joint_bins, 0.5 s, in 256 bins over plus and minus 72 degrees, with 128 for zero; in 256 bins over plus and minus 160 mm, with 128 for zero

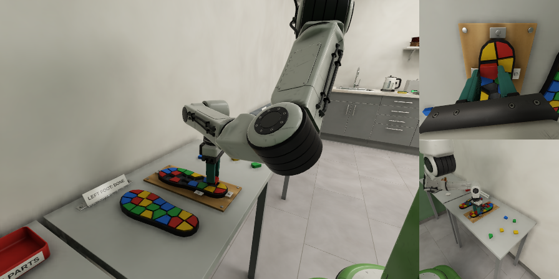R joints -89 55 117 123 -47 -90 -46, 583 43 54, 0 0 -100, -5 100 0, 36. Torso joints 530. Base. Camera 361 640 414, 35 -88 -33, -92 -38 3

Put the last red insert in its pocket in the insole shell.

127 128 130 127 129 130 129 0 128 128 128 128
